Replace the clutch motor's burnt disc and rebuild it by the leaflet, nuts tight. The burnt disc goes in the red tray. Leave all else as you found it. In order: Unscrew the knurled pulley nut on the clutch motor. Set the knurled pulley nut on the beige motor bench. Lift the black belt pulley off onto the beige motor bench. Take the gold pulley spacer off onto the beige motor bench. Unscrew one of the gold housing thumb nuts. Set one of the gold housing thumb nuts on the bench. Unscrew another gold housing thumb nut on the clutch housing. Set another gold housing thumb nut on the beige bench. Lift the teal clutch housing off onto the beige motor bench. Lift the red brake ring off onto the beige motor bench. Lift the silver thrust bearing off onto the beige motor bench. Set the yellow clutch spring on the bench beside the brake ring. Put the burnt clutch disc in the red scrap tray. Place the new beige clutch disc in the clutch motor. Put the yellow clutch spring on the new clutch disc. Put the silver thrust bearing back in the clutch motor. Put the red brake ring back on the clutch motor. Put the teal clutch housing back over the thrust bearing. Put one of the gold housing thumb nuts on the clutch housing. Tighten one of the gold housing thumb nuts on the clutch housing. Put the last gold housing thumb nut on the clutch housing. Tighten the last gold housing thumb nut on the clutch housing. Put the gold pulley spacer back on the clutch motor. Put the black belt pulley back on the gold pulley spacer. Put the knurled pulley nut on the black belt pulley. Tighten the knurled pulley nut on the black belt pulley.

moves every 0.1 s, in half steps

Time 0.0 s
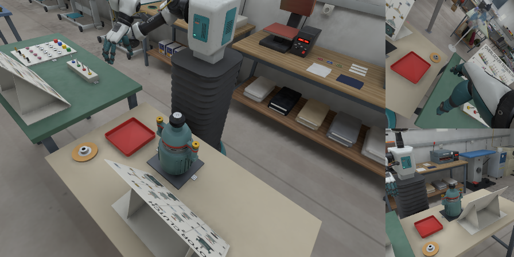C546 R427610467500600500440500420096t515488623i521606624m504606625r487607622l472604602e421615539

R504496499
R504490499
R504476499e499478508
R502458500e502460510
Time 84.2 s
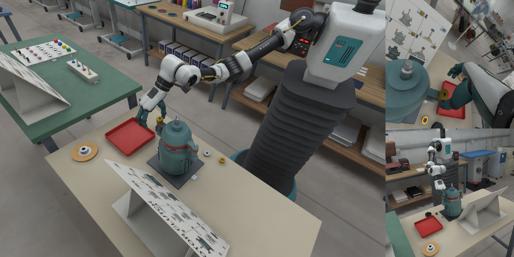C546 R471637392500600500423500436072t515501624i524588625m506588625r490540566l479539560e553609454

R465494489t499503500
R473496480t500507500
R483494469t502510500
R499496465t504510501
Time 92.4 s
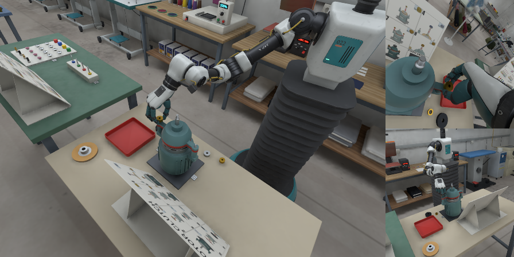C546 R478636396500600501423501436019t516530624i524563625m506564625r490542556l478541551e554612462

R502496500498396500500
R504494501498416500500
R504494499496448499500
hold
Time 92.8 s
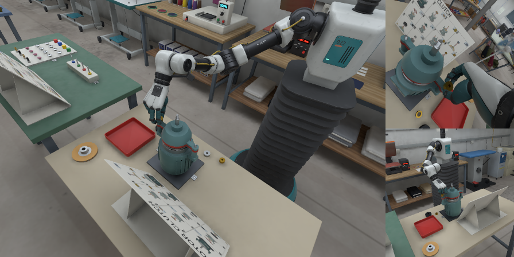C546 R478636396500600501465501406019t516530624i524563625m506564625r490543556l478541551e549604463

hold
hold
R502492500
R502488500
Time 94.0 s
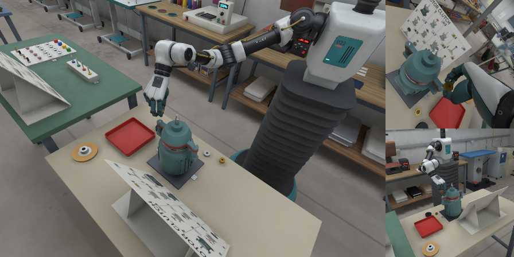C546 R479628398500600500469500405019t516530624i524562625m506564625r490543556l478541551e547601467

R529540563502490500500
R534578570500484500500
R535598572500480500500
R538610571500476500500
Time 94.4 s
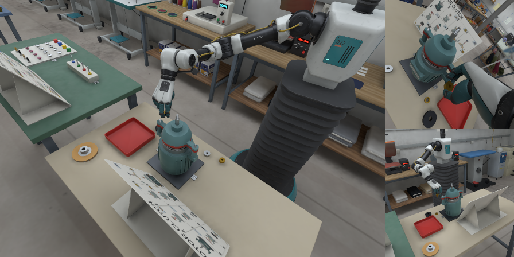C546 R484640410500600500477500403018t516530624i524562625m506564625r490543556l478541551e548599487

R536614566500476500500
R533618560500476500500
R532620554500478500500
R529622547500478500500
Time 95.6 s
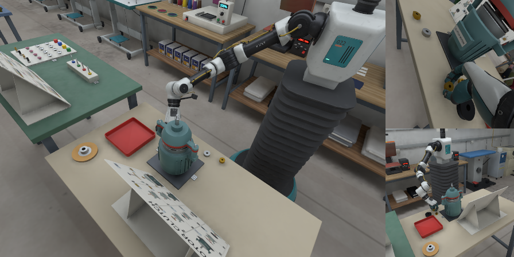C546 R494688427500600500503500400018t516530624i524562625m506564625r490543556l478541551e557612487

hold
Rt500514496i498494498m500493498
Rt500505499i499498500m500498500
R502496500t500499500i500501500m500501500
R502494500t500497500i501503500m500503500
R502486500t500495500i501505500m500505500
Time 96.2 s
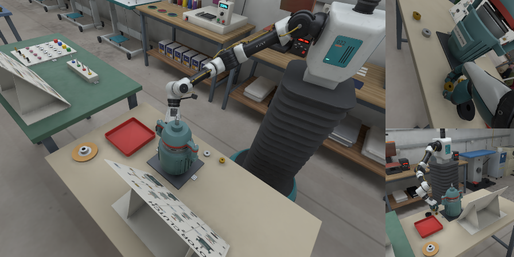C546 R494688427500600500503500400021t515528624i524563625m506566625r490543556l478541551e557612487

R502472498t500495500i500508500m500505500r500498504l500500503
R500444498i500506500m500503500r500499504l500499503
R499418496t500495500i499506500m500504500r500498507l501498506
R492384487500508500500t500491500i500509500m500509500l500499503
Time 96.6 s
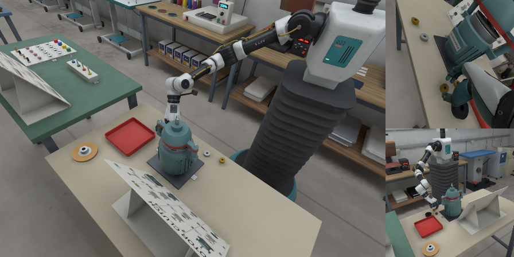C546 R493680427500600500503500400034t515523624i524571625m506571625r490541560l478540554e555608492

R488364474500516500500r500500504l500500503
R482352461500528500500r500500502l500500502
R481356451500536500500r500500502
R483362439500542498500
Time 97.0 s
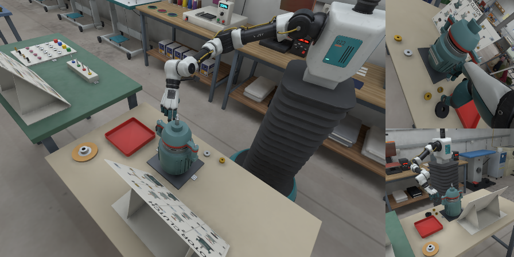C546 R490655421499600500488500401049t515515624i524579625m506579625r490541564l478539558e549594499

R485362427498544500500r500500502l501500501
R491370418498544500500
R498374409500546500500l500500501
R510390396500546500500
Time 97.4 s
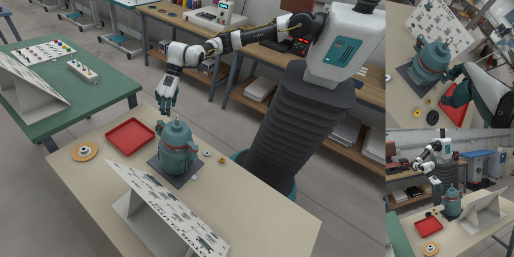C546 R487631407500600500461500408050t515515624i524579625m506579625r490541566l479539559e547597489

R522402386500544500500
R538434386500538500500
R546470400502530500500
R544520428502518500500
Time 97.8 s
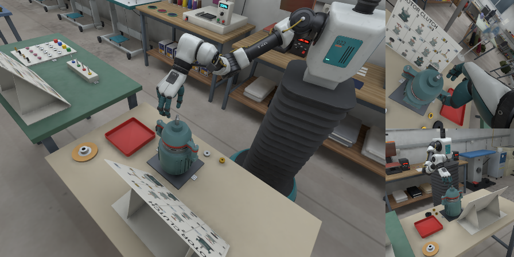C546 R492617386500600500438500421050t515515624i524579625m506579625r490541566l478539559e553609458

R531552454502510500500
R517562482
R509548495t500506500i499494500m500494500
R504526501t500512500i499488500m500488500
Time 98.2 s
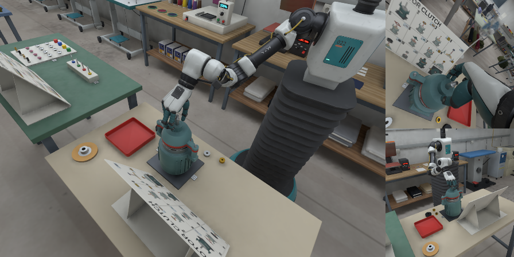C546 R496627381500600501435501424048t515516624i524578625m506578625r490541566l478539559e559615452

Rt500512500i500488500m500488500
Rt500504500i500499500m500499500
Rt501512497i499495498m500497497r500500498l501500499
Rt502526492i498489496m500490495r500500497l501500497
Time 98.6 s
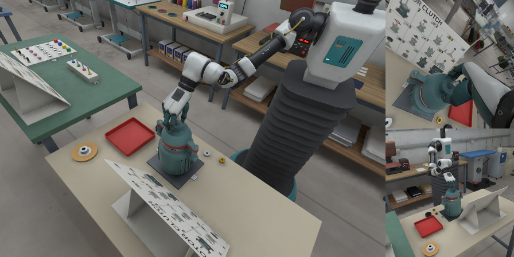C546 R496628380500600501435500424038t515520625i524572626m506572626r490541566l478539559e560616452

Rt504534488i498483495m500484494
Rr500500497
Rt504533488i498481495m500483494r500500497l500500498
Rl501501498
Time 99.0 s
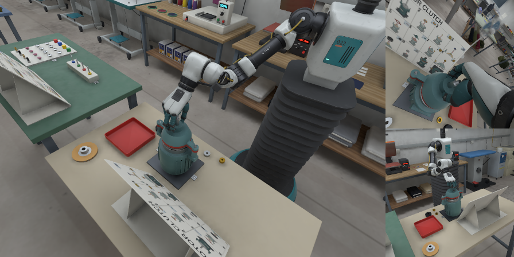C546 R496629380500600501435501424035t515523624i524572625m506572625r490541562l479539556e560616452

Rr500500497l501501498
Rl500501498
R502486500r500500497l500500498
R504466501
R502446500r500501498l500501498
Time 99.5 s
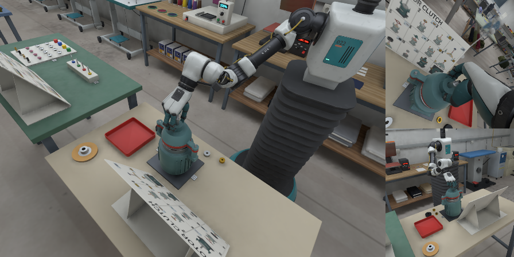C546 R496627380501600501435501424035t515522624i524572625m506572625r490540558l479540553e559615451

R504430501
R504428501
R504428501r499501499
R502428500
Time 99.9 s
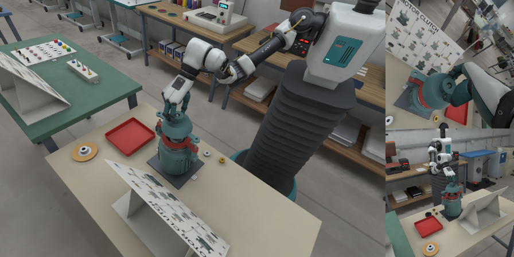C546 R496616380500600500435500424035t515522624i524572625m506572625r490542557l478542551e556611448

R502428500
R507422495r500501499
R517412484500498500500
R534414463498494500500
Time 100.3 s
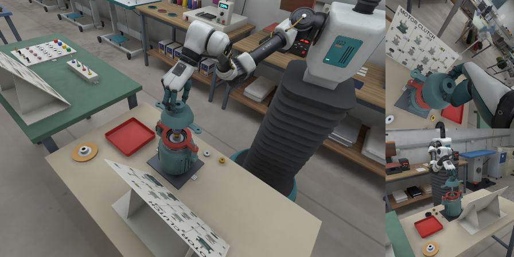C546 R497602379500600500435501424035t515522624i524572625m506572625r490543556l478542551e554605442

R556436438500488500500
R576474417500482500500
R590510405500476502500
R594540401500472502500
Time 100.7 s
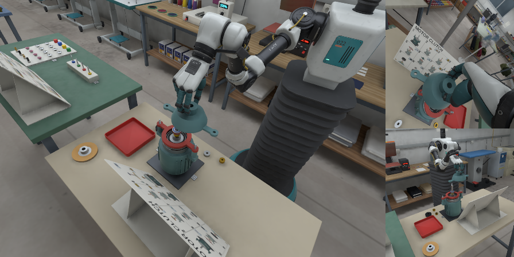C546 R509596365500600500443500418035t515522624i524572625m506572625r490543556l478542551e562602426

R596562406500472500500
R593574409500472500500
R590582415500472500500
R588588419500472500500
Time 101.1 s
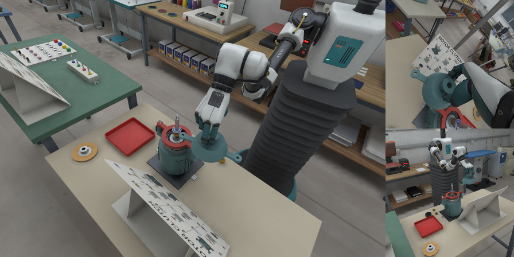C546 R526610348500600500459500409035t515522624i524572625m506572625r490543556l478542551e577609417

R585592422500472500500
R584596426498472500500
R584598430498472500500
R581602436498472500500
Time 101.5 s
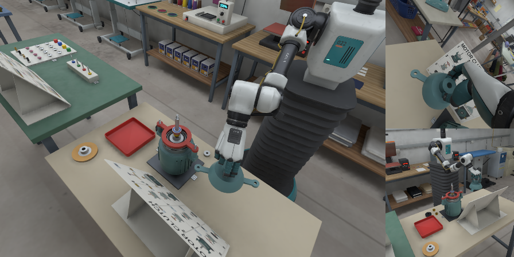C546 R541629334500600500477501403035t515522624i524572625m506572625r490543556l478542551e590614413

R581604438498472502500
R578608441500472502500
R578612443500472500500
R573612447498478500500
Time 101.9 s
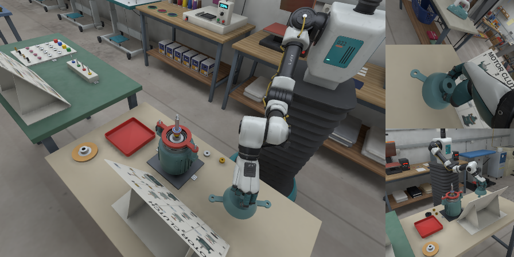C546 R556650322500600501495501400035t515522624i524572625m506572625r490543556l478542551e599615410

R570612450498484500500
R563604459498490502500
R549590471t505534488i497481495m499484495
R529568484
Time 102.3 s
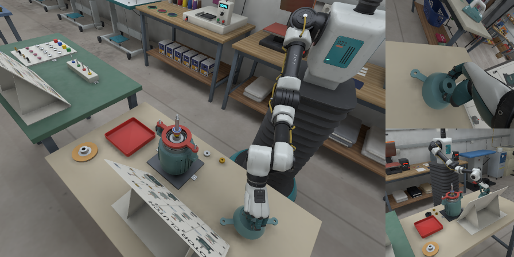C546 R567671314500600501503501400035t516522624i524572625m506572625r490543556l478542551e603613406

R513546492
R504524499
hold
Rt502534488
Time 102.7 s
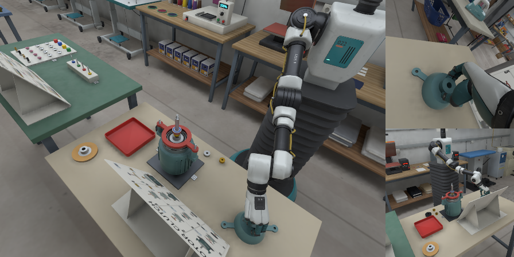C546 R569677313500600500503500400034t518522624i524572625m505571625r490543556l478542551e603611405

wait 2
Rt500518496i499490498m501492498
R502498502t501500500i500499500m500499500
Rt500498500i500502500m500502500
R502496502t500496500i500504500m499504500
R502484502t499495500i500505500m500505500r500499502l500499502
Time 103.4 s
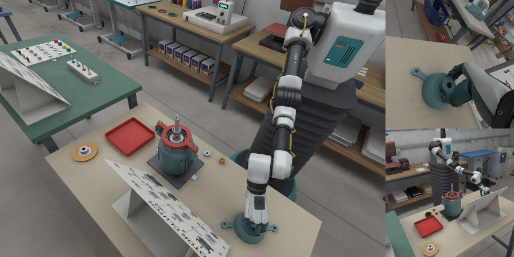C546 R569678313500600500503500400040t518520624i524575626m505574625r490543556l478542551e603611405

R502468500t498496500i500505500m501505500r500499504l500499504
R495438503t498498500i500501500m501502500l500499503
R487412508500502500500t498495500i500504500m501505500r500499506l501499505
R462392520500510500500t499487500i500511500m500513500r500499505
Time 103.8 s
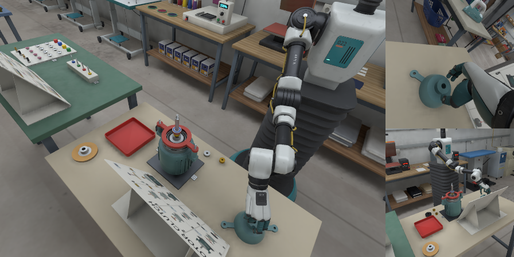C546 R567668314500600500503500400049t516515624i524579626m506578625r490541561l478540555e604613406

R442384532500522500500r500499505l501499504
R423388543500538500500r500500502l500500502
R414396545500552498500r500500501
R405404550502560498500r500500501l500500501
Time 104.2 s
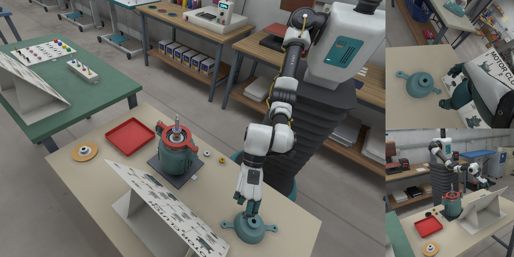C546 R554649320500600499482499402072t515503624i524590626m506590625r490541565l479539559e600615409

R403410552502564500500
R400416555502564500500
R398422559500564500500
R397426561500562500500
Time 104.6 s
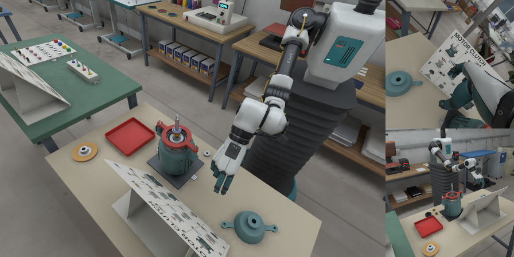C546 R538635329500600500448500415072t515503624i524590626m506591625r490540566l479539560e593613410

R395430563500562502500
R395434565502564502500
R394436569502564500500
R396440571502564500500
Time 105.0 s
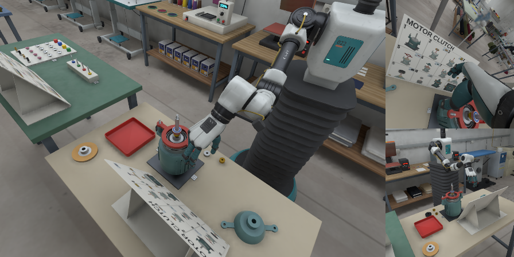C546 R515621342500600500415500447072t515503624i524590626m506591625r490540566l479539560e582607411

R395444575500562500500
R399450577500562502500
R396454583500562502500
R399462588502562500500
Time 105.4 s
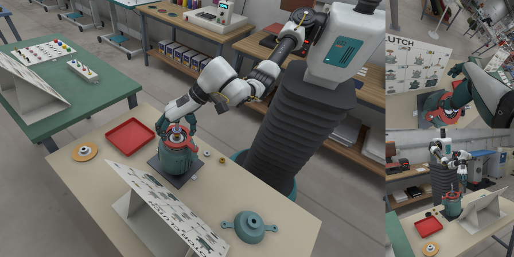C546 R495613356500600500401500484072t515503624i524590626m506591625r490540566l479539560e571598412

R402468594502562500500
R414484600502562500500
R427502606500562502500
R453530606500560502500
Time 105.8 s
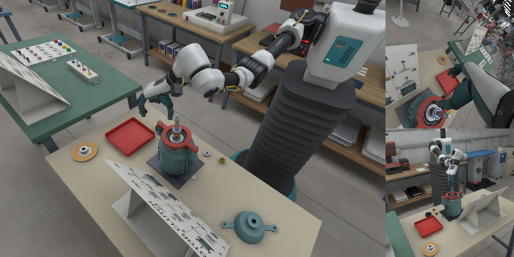C546 R480609372501600500402501519072t515503624i524590626m506591625r490540566l479539560e562588415

R483556599500558502500
R516588577502554500500
R537606558502550500500
R541612535502536500500
